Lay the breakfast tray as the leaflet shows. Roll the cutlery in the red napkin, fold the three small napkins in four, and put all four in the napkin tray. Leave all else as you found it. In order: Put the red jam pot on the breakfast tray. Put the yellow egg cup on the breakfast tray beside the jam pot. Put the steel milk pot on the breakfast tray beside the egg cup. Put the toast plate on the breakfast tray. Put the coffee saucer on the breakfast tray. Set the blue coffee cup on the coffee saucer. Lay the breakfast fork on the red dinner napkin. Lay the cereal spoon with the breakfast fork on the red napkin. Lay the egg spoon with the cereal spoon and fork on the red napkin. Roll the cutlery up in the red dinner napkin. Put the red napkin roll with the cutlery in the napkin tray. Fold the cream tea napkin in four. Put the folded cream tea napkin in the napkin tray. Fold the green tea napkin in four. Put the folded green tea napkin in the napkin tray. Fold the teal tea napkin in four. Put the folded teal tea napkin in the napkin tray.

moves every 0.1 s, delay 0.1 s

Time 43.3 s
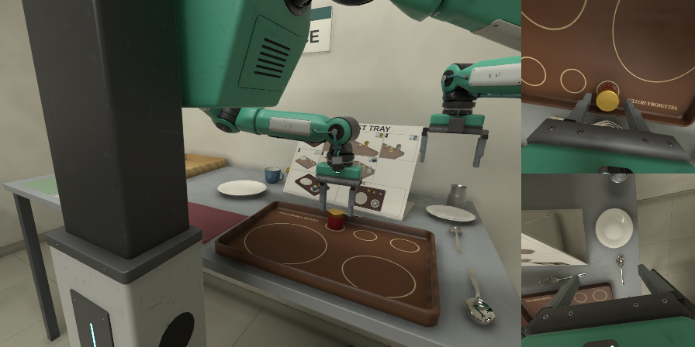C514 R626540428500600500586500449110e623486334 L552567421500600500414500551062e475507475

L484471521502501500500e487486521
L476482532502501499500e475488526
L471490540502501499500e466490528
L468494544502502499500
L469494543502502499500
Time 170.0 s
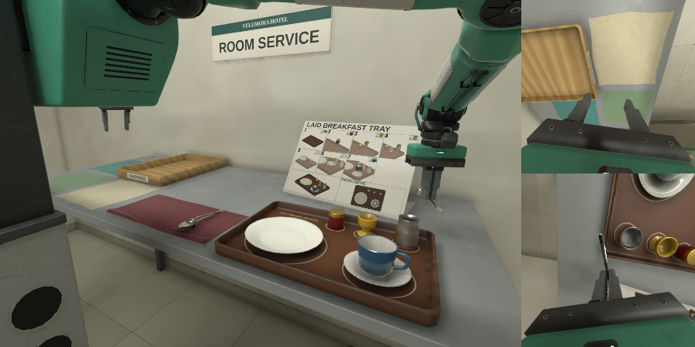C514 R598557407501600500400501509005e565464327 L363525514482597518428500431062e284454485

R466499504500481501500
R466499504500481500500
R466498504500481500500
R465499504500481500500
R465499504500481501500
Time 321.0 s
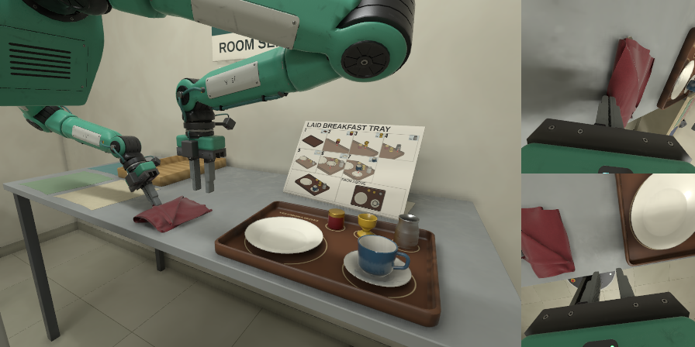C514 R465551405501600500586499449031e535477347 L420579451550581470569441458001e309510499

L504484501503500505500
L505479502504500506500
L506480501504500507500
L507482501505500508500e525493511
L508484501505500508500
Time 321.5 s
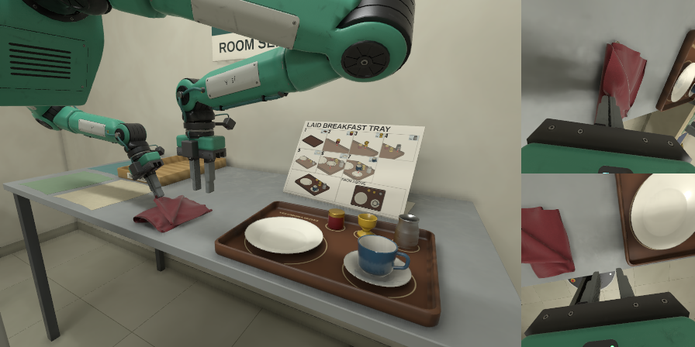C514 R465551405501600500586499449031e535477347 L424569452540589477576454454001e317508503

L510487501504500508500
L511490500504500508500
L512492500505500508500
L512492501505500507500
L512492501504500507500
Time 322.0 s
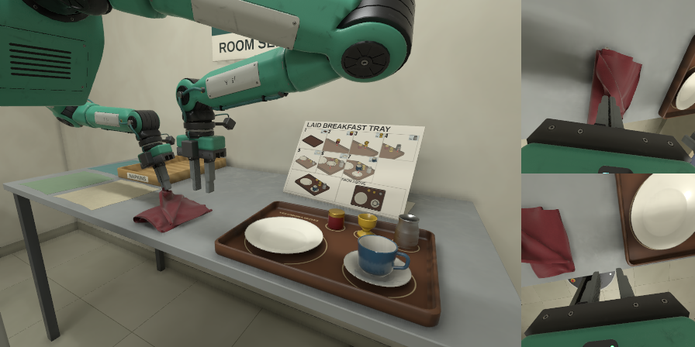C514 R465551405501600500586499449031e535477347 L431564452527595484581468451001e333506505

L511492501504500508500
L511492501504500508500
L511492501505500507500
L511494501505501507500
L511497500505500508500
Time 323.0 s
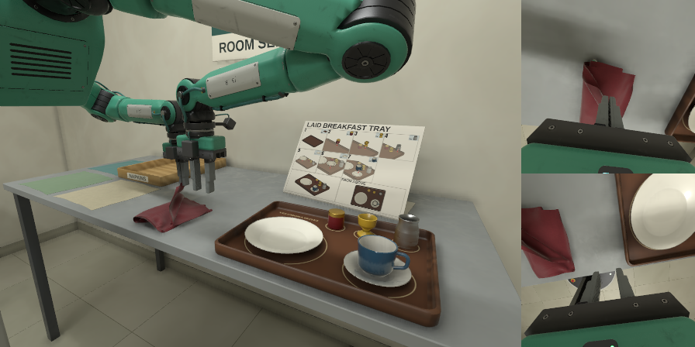C514 R465551405501600500586499449031e535477347 L443562453502600499586498448001e363502502

L512506501504500508500
L511506501505500508500
L511506500505500507500
L511506500505500507500
L511507501505500507500
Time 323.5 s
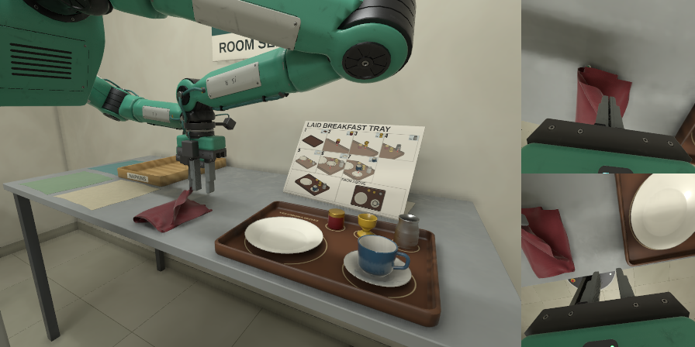C514 R465551405501600500586499449031e535477347 L450566453488599507585514449001e377501496

L511509501504500507500
L511512500504500507500
L511515499504500507500
L511517499505500507500
L509515499504500506500
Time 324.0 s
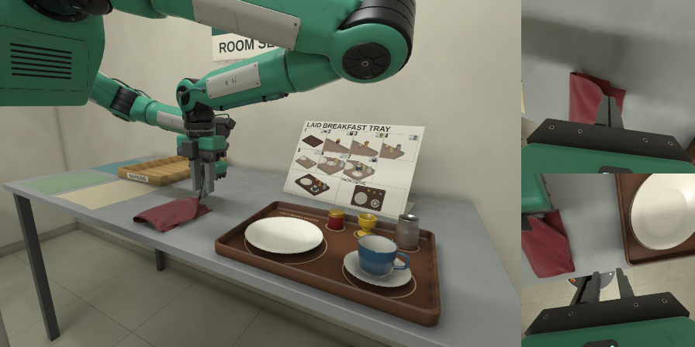C514 R465551405501600500586499449031e535477347 L457573454475596515582529451001e389501487

L506511499503500504500
L502506500
hold
L499499500500500500500
hold
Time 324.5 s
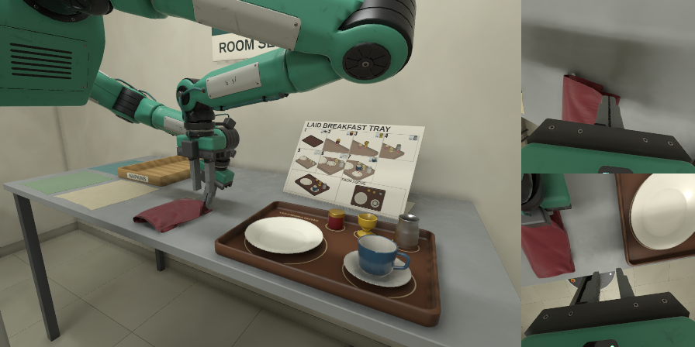C514 R465551405501600500586499449031e535477347 L459576454471594517581534452001e393502483

hold
hold
hold
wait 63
L502502500501500501500
L505505499501500502500
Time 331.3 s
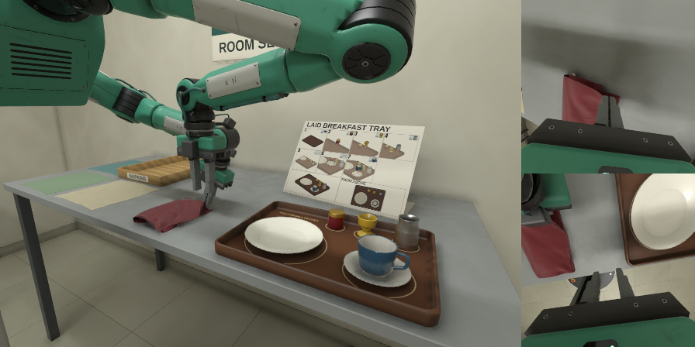C514 R465551405501600500586499449031e535477347 L459576453471594518581534452001e393502482

L506507498501500502500
L506506498501501502500
hold
L500500499501500500500
hold
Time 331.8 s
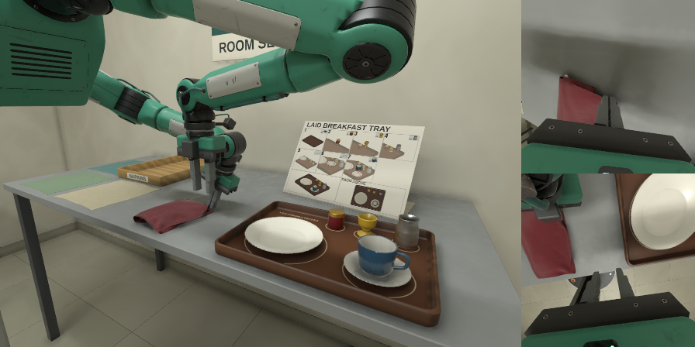C514 R465551405501600500586499449031e535477347 L462579453468593519579537452001e397502478

hold
hold
hold
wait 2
L500500499500500500513
L501500499
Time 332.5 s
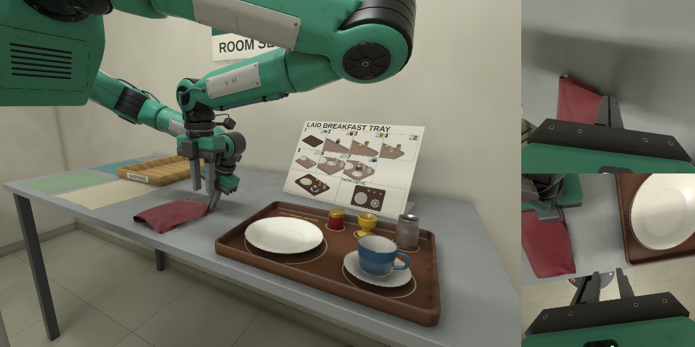C514 R465551405501600500586499449031e535477347 L462580453468593519579537452005e397502477

L501499499
hold
hold
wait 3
L502491497
L504483496500500499506
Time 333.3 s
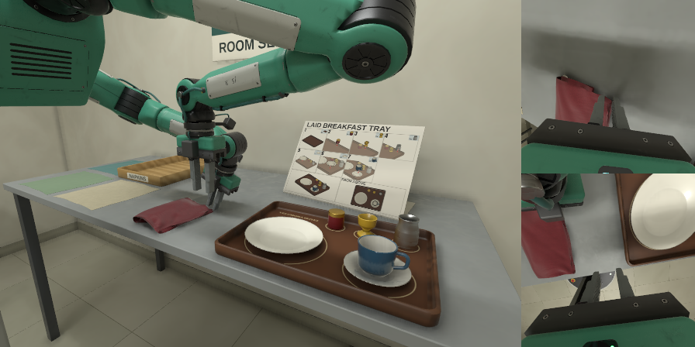C514 R465551405501600500586499449031e535477347 L463579453468593520579538452014e398502477

L500476495498500497500
L492474496497500495515
L477475498494500490500
L465478499492500487514
L458481499492500486500
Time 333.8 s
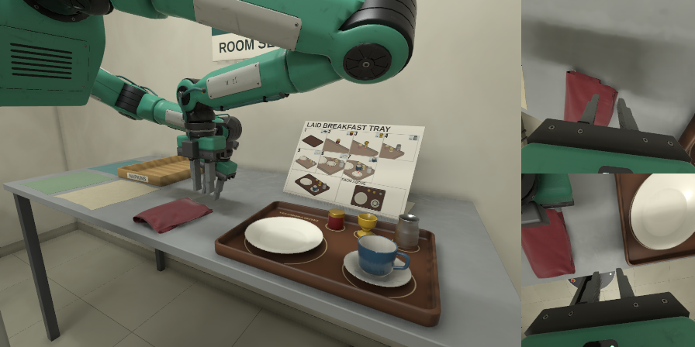C514 R465551405501600500586499449031e535477347 L458568451478597513583526450045e386499490

L457486496493500487511
L457493494494499490500
L460500493495500494508
L465503493497500496500
L471503494498500497504
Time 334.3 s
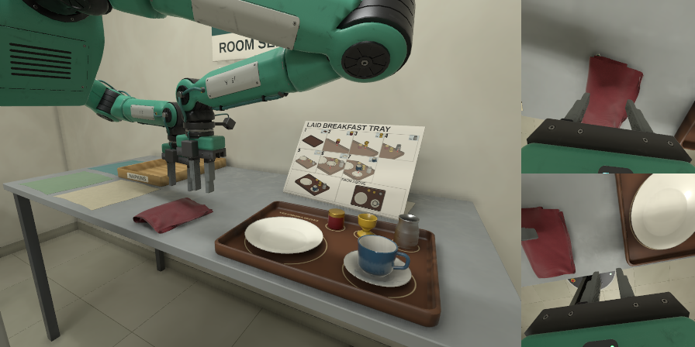C514 R465551405501600500586499449031e535477347 L437563449497600502585504448068e362503502

L478502496498500498500
L484502497498500498500
L491501498
hold
hold
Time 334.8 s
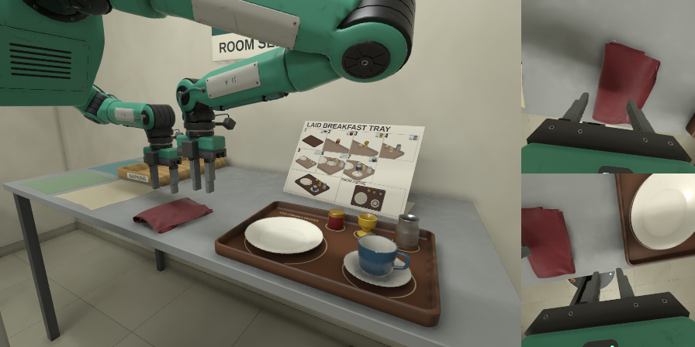C514 R465551405501600500586499449031e535477347 L428564447500600500586500448072e354504504

L498508500
L497516499501500500497
L496522499
L497523498500500500497
L497521499
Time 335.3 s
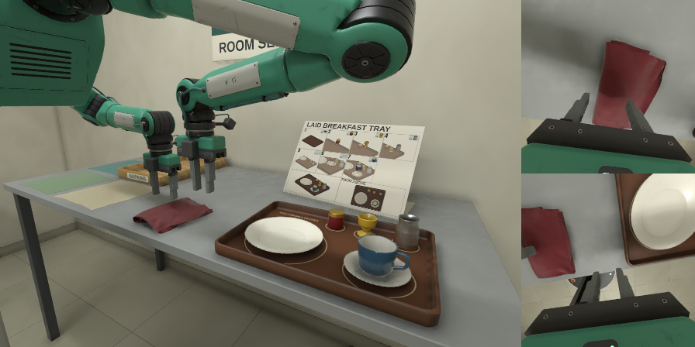C514 R465551405501600500586499449031e535477347 L428573447500600500586500448067e353508502

L497516499
L498512500
L498510499
L499509499e502501499
L499508500
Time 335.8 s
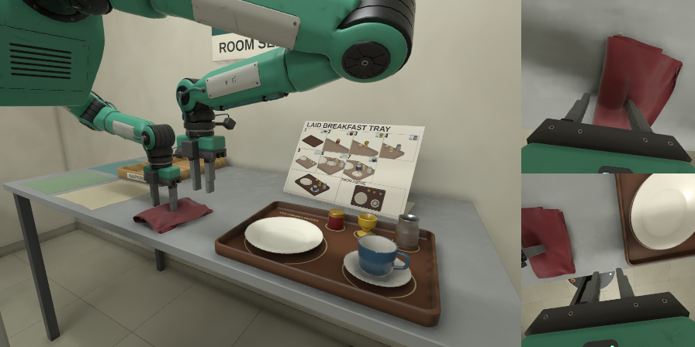C514 R465551405501600500586499449031e535477347 L427580447500600500586500448067e352510500

L499505500
hold
hold
L499499500
hold
L499499500500500500496
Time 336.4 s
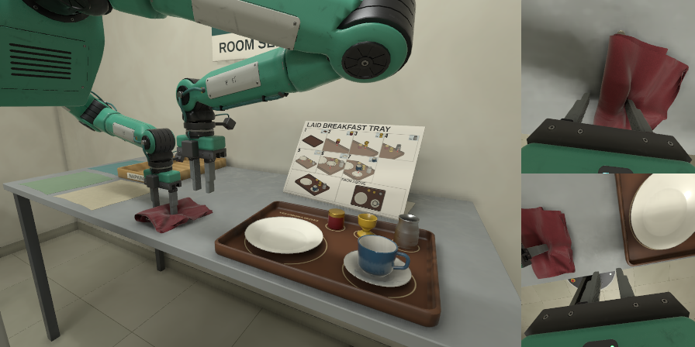C514 R465551405501600500586499449031e535477347 L427581447500600500586500448067e353510500

L500500499
L501500499500500500496
L501500498
L501499498500499500496
L502499498
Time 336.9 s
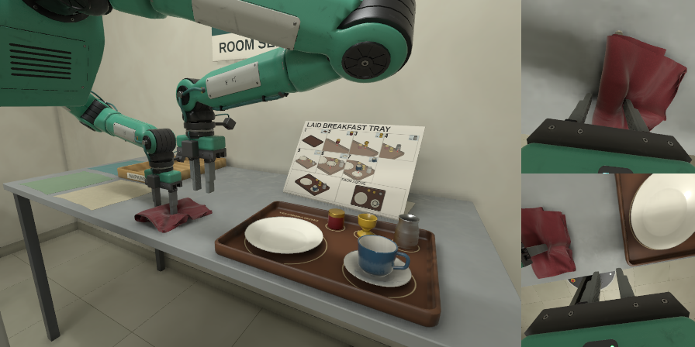C514 R465551405501600500586499449031e535477347 L428582447500600500586500448055e353511499

L502500498500500500496
L502500498
L501500498500500500496
L501499498
L501499498500500500496
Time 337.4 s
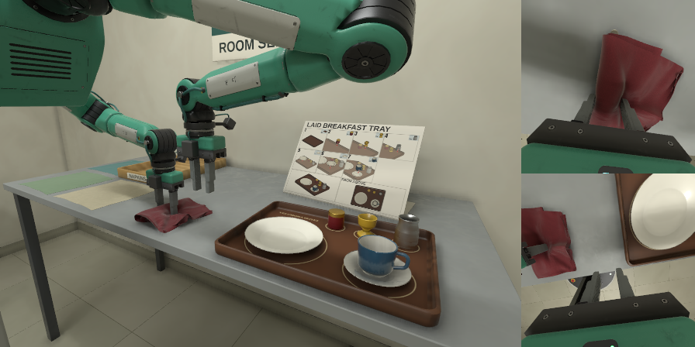C514 R465551405501600500586499449031e535477347 L430582446500600500586500449047e355511499

L502500498
L502500498500500500496
L501499498
L501499498500500500496
hold
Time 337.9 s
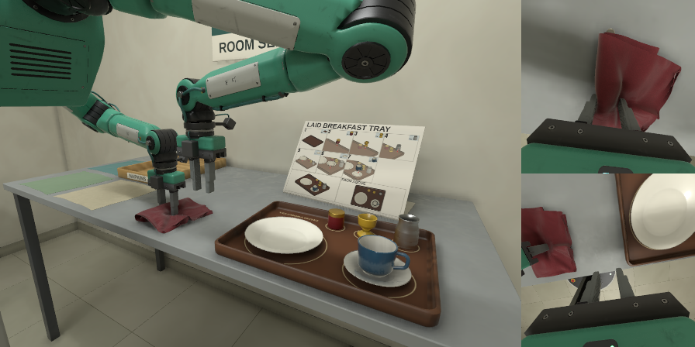C514 R465551405501600500586499449031e535477347 L431582445499600500586500449036e356511498

L500500499501500500496
hold
L499500500500500499496
hold
L498499500500500500496
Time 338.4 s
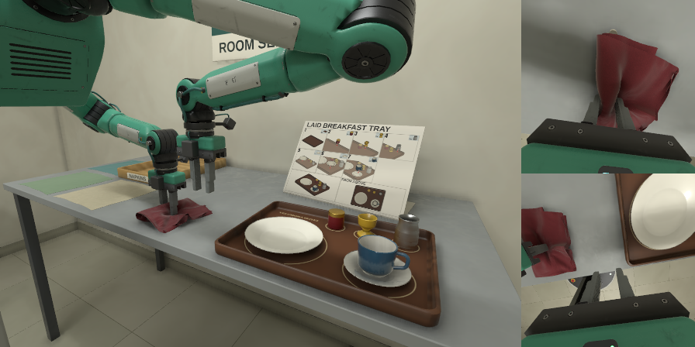C514 R465551405501600500586499449031e535477347 L431582445500600500586500449028e356511498

hold
L499500499500500500496
hold
L499500499500500500496
hold
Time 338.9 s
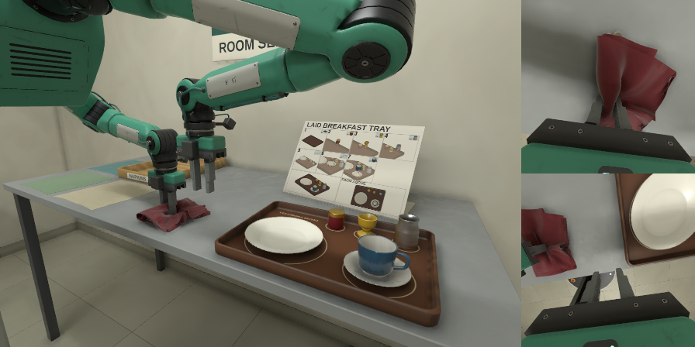C514 R465551405501600500586499449031e535477347 L431582445500600500586501449018e357511498

L499500500500500500496
hold
L499500500500500500496
hold
L498500500500500500496
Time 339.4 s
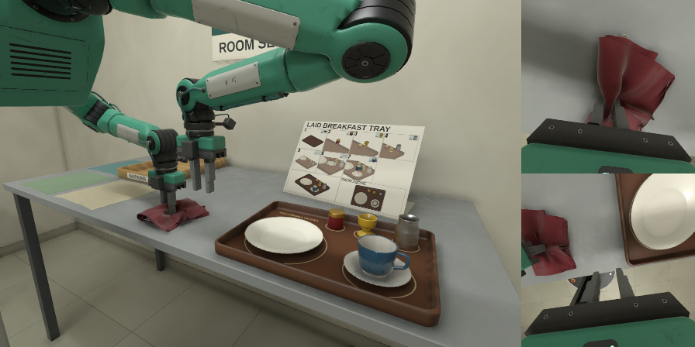C514 R465551405501600500586499449031e535477347 L431582445499600500586501449015e357511498

hold
L499500500500500500505
hold
hold
hold
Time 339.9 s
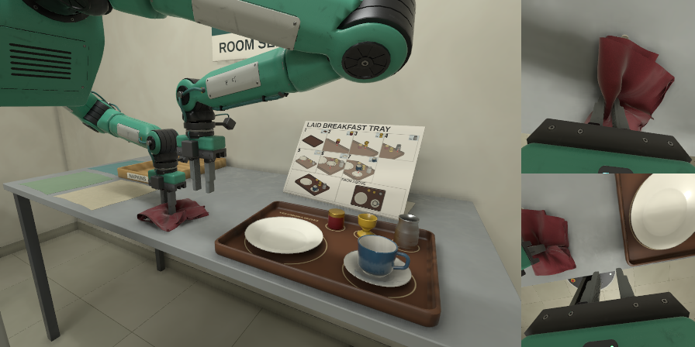C514 R465551405501600500586499449031e535477347 L431582445499600500586501449014e357511498

hold
hold
hold
hold
hold
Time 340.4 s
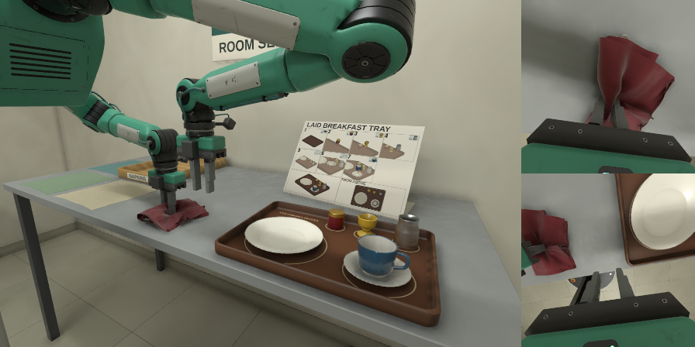C514 R465551405501600500586499449031e535477347 L431582445499600500586501449014e357511498

hold
hold
hold
hold
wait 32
L498493500
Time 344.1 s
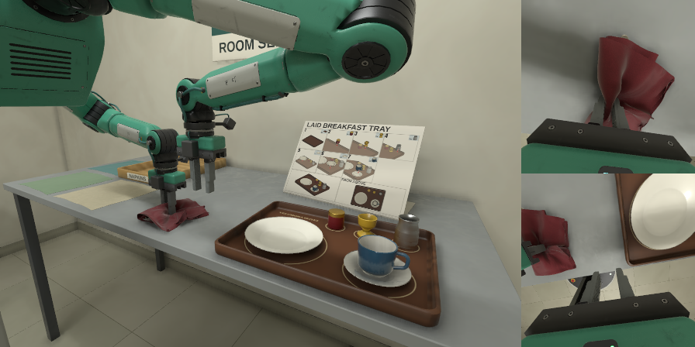C514 R465551405501600500586499449031e535477347 L431581445499600500586501449014e357511498

L498485500
L499480500500500499505
L499478500
L499477501
L499477501
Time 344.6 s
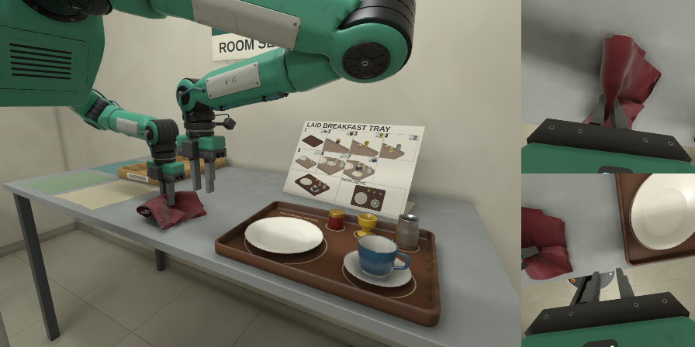C514 R465551405501600500586499449031e535477347 L431572445500600500586500449012e357508500

L499478500
L499478500
L498481500
L498486500
L499492500
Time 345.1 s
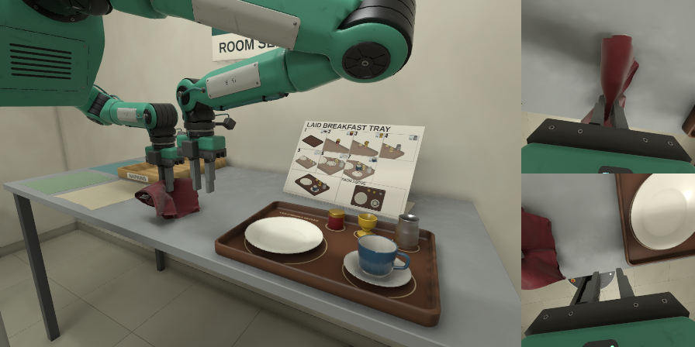C514 R465551405501600500586499449031e535477347 L431563445500600500586500449012e358504502

hold
hold
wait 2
L498499500
hold
L498499499
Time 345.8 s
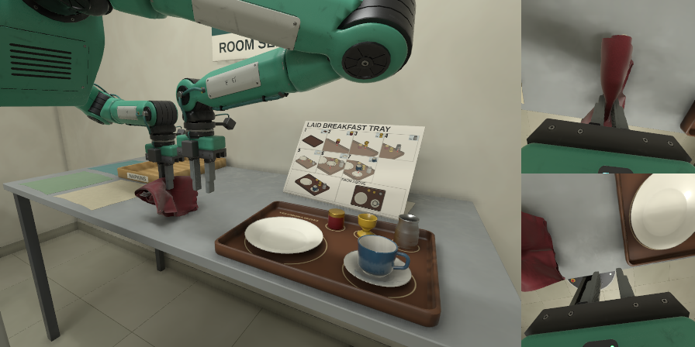C514 R465551405501600500586499449031e535477347 L431562445500600500586500449012e358504503

hold
hold
hold
hold
hold
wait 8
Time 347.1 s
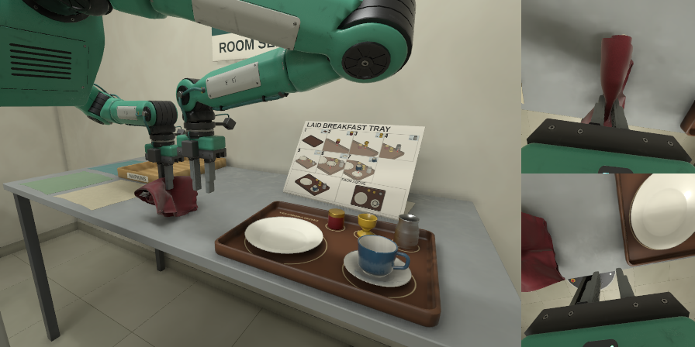C514 R465551405501600500586499449031e535477347 L431562445500600500586500449012e358504503

hold
hold
hold
hold
hold
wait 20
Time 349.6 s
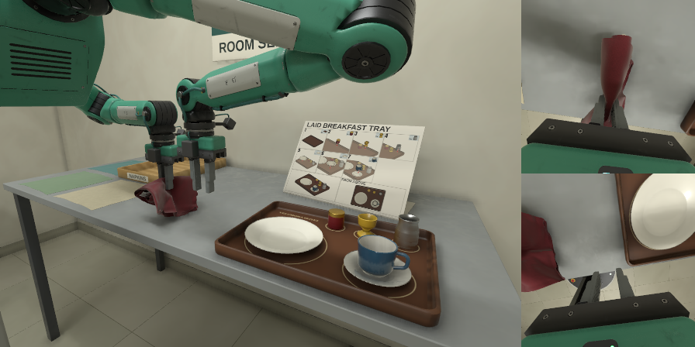C514 R465551405501600500586499449031e535477347 L431562445500600500586500449012e358504503

hold
hold
hold
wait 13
L500492504
L501484509
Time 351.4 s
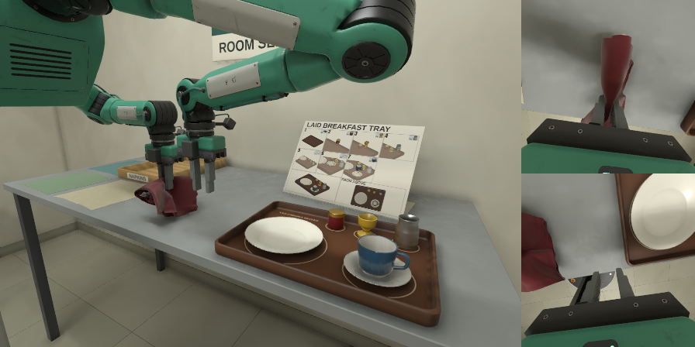C514 R465551405501600500586499449031e535477347 L431561446500600500586500449012e358504503

L502477514e501483510
L503474518
L503475522
L502479525
L502486529
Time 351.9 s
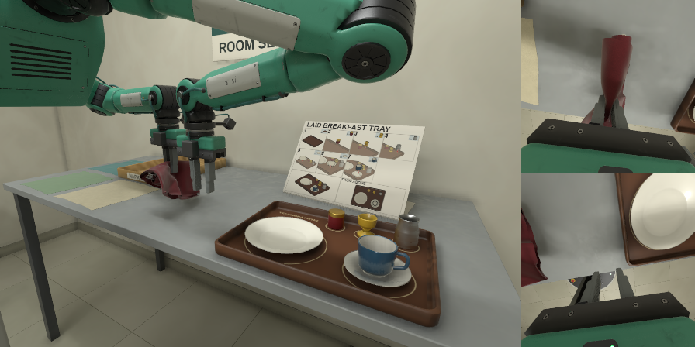C514 R465551405501600500586499449031e535477347 L433550456500600500586500449012e356495508

L503491532
L503495533
L503496535
L502496535
L502496536
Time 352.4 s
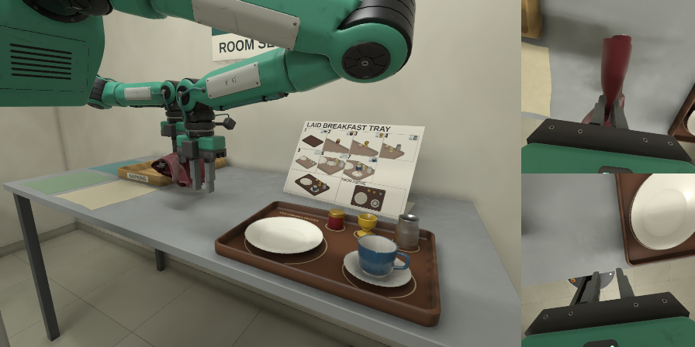C514 R465551405501600500586499449031e535477347 L435547474500600500586500449012e351490512

L502496535
L503496535
L503496535
L503496534
L502497531
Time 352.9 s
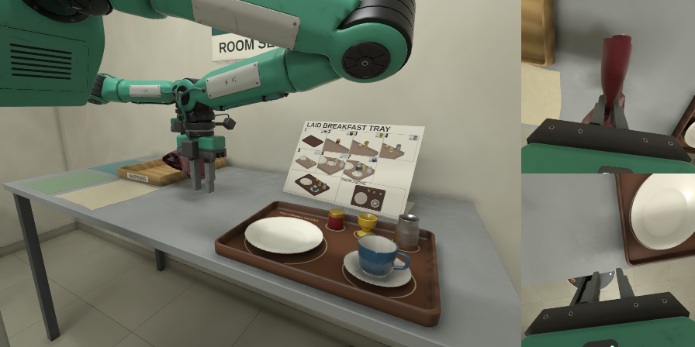C514 R465551405501600500586499449031e535477347 L438545493500600500586500449012e347486514

L501497527
L500497521
L500497514
L500498507
hold
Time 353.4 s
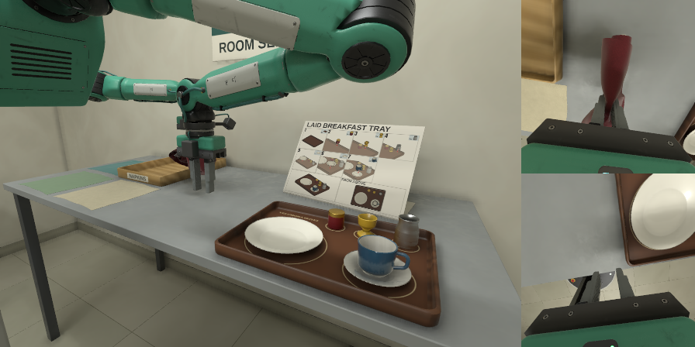C514 R465551405501600500586499449031e535477347 L439545503500600500586500449012e347484515

hold
hold
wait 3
B500506500
B500516500
B501528500
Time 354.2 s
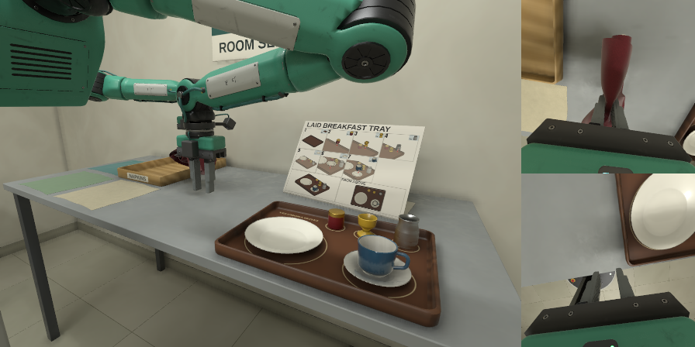C514 R465551406500600500586500449031e532477349 L438545503500600500586501449012e344484517

B502539500
B502549500
B502557499
B502563499
B502567499
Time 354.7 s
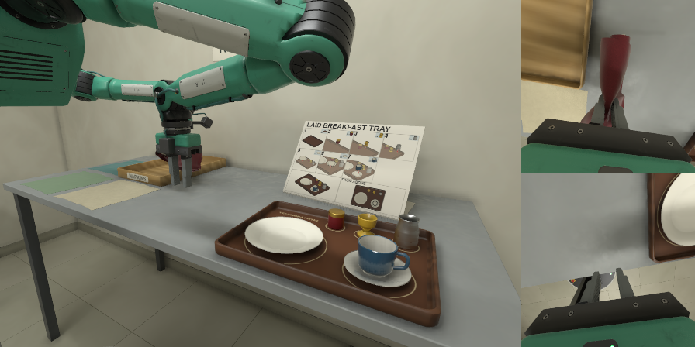C514 R444551419501600500586499449031e510477363 L418545517500600500586500449012e322484531

B502568500
B502566500
B502564500
R500500499 B502560499
B501553499
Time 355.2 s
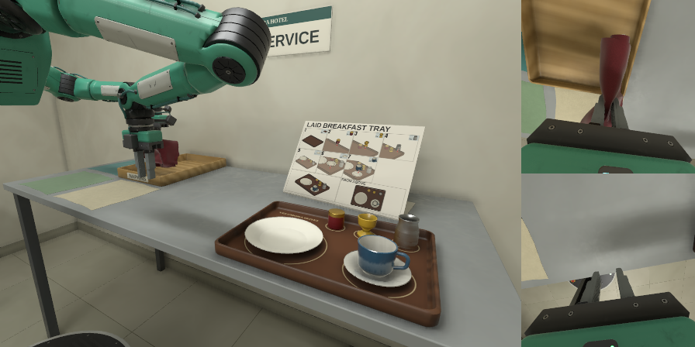C514 R414551438501600500586499449031e482477381 L388545535500600500586500449012e294484550

B501545500
B501533500
B501522500
B500510500
hold
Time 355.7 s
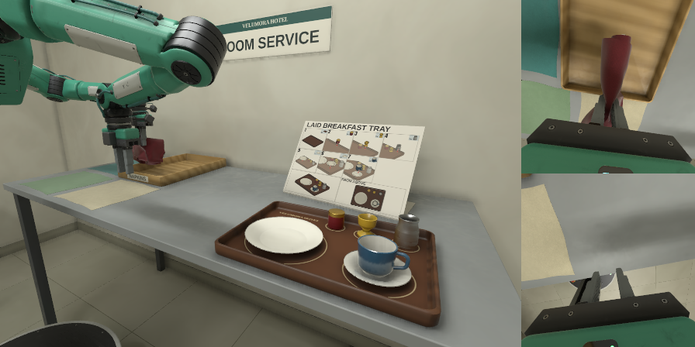C514 R398551448501600499586499448031e468477389 L372545546500600500586500449012e281484558

hold
hold
hold
hold
hold
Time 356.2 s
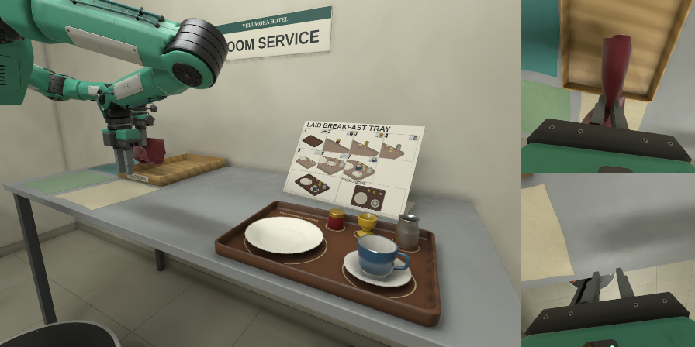C514 R399551448501600500586499448031e468477389 L373545545500600500586500449012e281484558

hold
hold
hold
L501499507
L503499516
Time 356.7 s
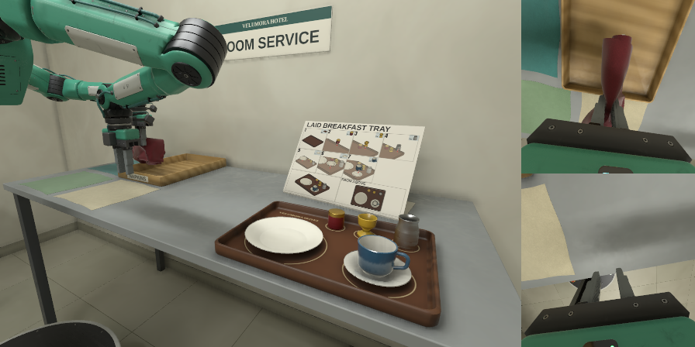C514 R399551448501600500586499448031e468477389 L373545545500600500586500449012e281484558

L506498524
L507498529
L508498531
L508499531
L507499528
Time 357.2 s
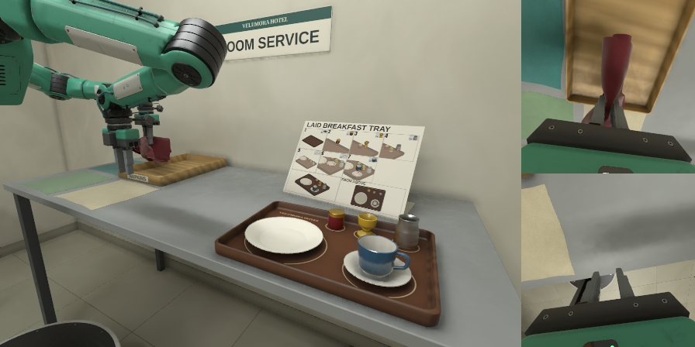C514 R399551448501600500586499448031e468477389 L378545559500600500586500449012e285482558

L505498525
L504498520500500499500
L503498514
L501498507
hold
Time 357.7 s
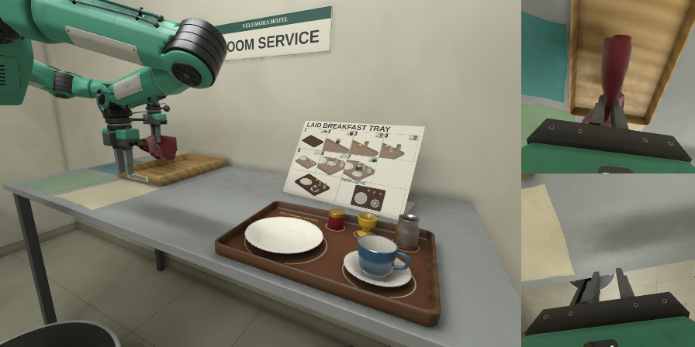C514 R399551448501600500586499448031e468477389 L381545570500600500586500449012e288481558

hold
L498499499500500500505
hold
hold
hold
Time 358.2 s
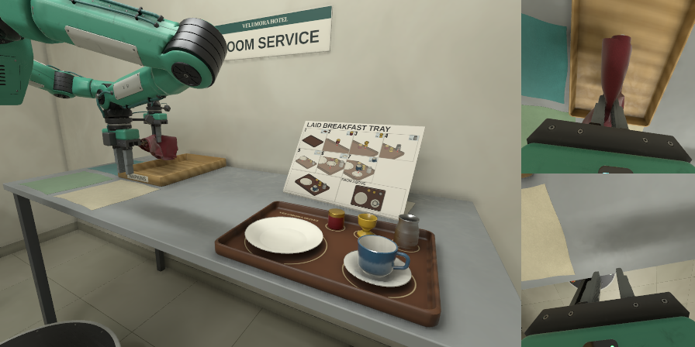C514 R399551448501600500586499448031e468477389 L381545570500600500586500449012e288481558

hold
hold
hold
L495506501502500503500
L491514503503500505500
L487520504504500507500
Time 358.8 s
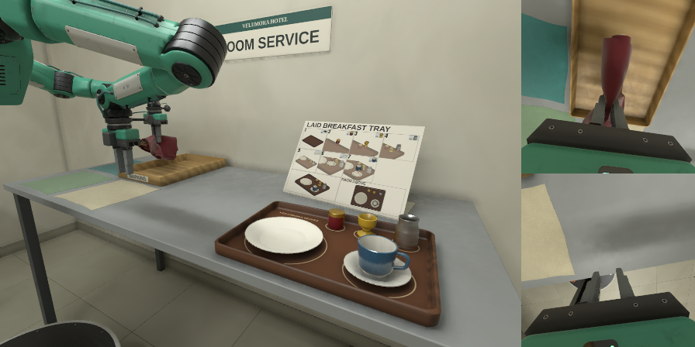C514 R399551448501600500586499448031e468477389 L379548571497600502586504449011e289481557

L486521505505500508500
L487522504505500508500
L489522502505500508500
L495518500504500506500
L501515497
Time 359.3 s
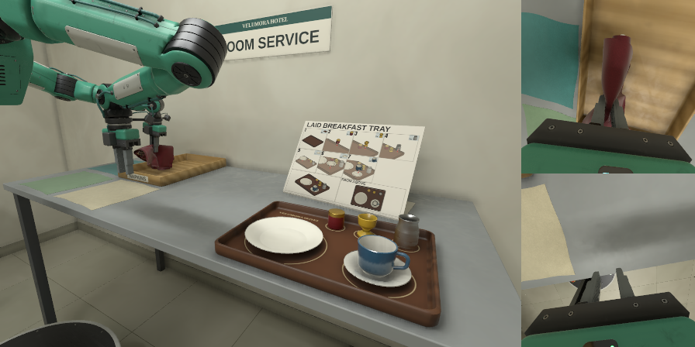C514 R399551448501600500586499448031e468477389 L374558573484598510584519450011e293485555

L507512494
L510512492
L512510492
L513510491
L514509490499500499500
